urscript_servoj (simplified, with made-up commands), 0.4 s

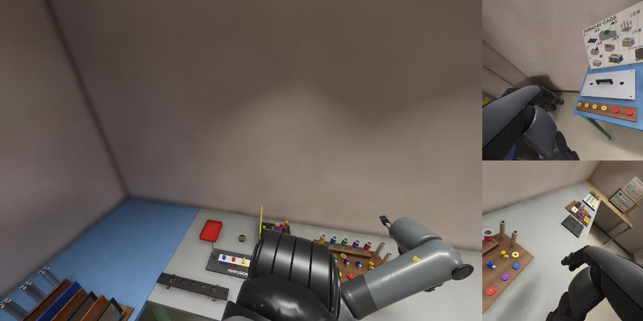R joints -6 11 144 112 164 96 -164, -282 -542 262, 15 3 -99, -97 -21 -16, 96, tips 17 -13 122, 29 106 123, 6 107 125, -13 40 67. L joints 29 133 -49 144 -117 60 -67, 329 403 347, 0 1 -100, -51 -86 -1, 96, tips 17 13 122, 29 -106 123, 6 -107 125, -18 -107 121. Torso joints 813. Base. Head -68 28. Camera 85 -84 836, 34 -82 -47, -92 -38 0
right: servoj([-0.0999, 0.1908, 2.5171, 1.9529, 2.8677, 1.6738, -2.8545])
right: rq_move(0)
right: set_thumb([0.017, -0.013, 0.122])
right: set_index([0.029, 0.106, 0.123])
right: set_middle([0.006, 0.107, 0.125])
right: set_ring([-0.013, 0.040, 0.067])
left: servoj([0.5007, 2.3157, -0.8474, 2.5090, -2.0492, 1.0480, -1.1680])
left: rq_move(0)
left: set_thumb([0.017, 0.013, 0.122])
left: set_index([0.029, -0.106, 0.123])
left: set_middle([0.006, -0.107, 0.125])
left: set_ring([-0.018, -0.107, 0.121])
set_torso([0.813])
set_base([0.000, 0.000, 0.0000])
set_head([-1.1804, 0.4886])

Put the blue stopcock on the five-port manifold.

right: servoj([-0.1026, 0.2611, 2.4447, 1.8009, 2.7950, 1.5888, -2.7644])
right: rq_move(48)
right: set_thumb([0.017, 0.000, 0.124])
right: set_index([0.028, 0.092, 0.125])
right: set_middle([0.006, 0.093, 0.125])
left: servoj([0.5013, 2.3152, -0.8461, 2.5103, -2.0488, 1.0503, -1.1672])
set_base([0.000, 0.000, -0.0001])
